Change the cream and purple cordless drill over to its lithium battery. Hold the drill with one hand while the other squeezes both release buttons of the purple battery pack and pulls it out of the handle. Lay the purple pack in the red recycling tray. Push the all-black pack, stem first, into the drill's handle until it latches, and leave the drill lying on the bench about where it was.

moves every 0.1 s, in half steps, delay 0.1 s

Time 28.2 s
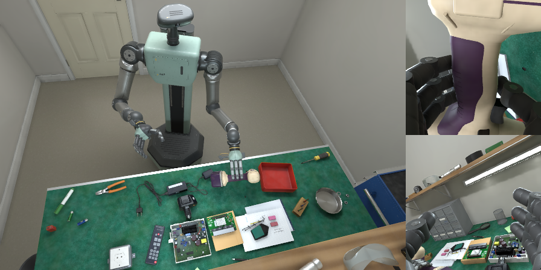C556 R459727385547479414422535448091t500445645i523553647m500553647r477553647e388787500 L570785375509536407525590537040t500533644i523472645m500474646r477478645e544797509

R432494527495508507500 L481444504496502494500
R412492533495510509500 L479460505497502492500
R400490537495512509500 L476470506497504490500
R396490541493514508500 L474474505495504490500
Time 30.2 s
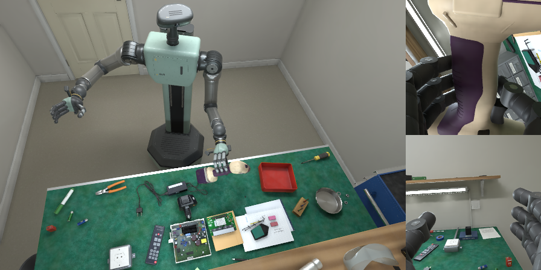C556 R352721421513469406401496488091t500445645i523553647m500553647r477553647e355765563 L547767374506516402553583517040t500533644i523472645m500474646r477478645e540798511

R401490541493514508500 L475476503495504490500
R402486542493514508500 L477476504494502489500
R410478545493514508500 L475476503494502489500e484500498
R420466551490512509500 L471476502494502489500e482500495
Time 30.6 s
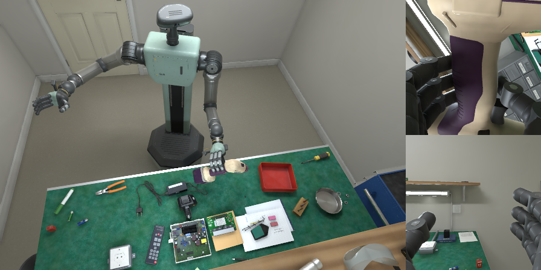C556 R330718429506465407401489498091t500445645i523553647m500553647r477553647e355763566 L541765373505512401559580512040t500533644i523472645m500475646r477478645e538798512

R435452558488512508500 L468476500494504487500e490500494
R447440565489512506500 L466478500494504487500e490500492
R454432568487512506500 L464478499494504487500e490500492
R456428569487512506500 L464478499494504487500e491500490
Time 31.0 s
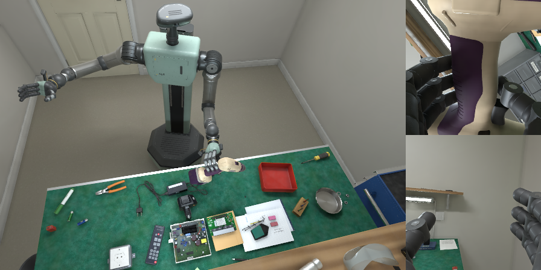C556 R316707441500458409402483508091t500445645i523553647m500553647r477553647e357762570 L534762372503507400565576507040t500533644i523472645m500475645r477478644e535798511

R456426571487512506500 L462478498494504487500e491500490
R457428571487512506500 L465478497494504487500e489500489
R457426571484512507500 L463478496493504484500e489500489
R457426571484512507500 L465478497493504484500e491500490
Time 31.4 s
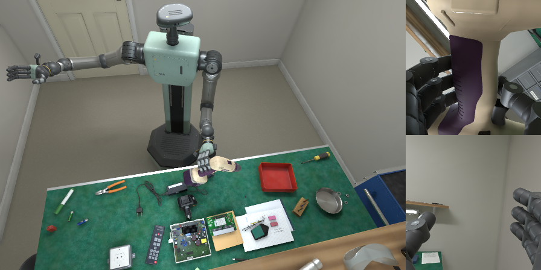C556 R306692456494450414404480519091t500445645i523553647m500553647r477553647e357761572 L526760371500502400571570502040t500532644i523472645m500475645r477479644e533798509

R456424571484512507500 L462478498494504487500e494500489
R458426570487512506500 L464478499494504487500
R457426571487512506500 L464480499492504486500
R457428571486512508500 L465478497492504486500
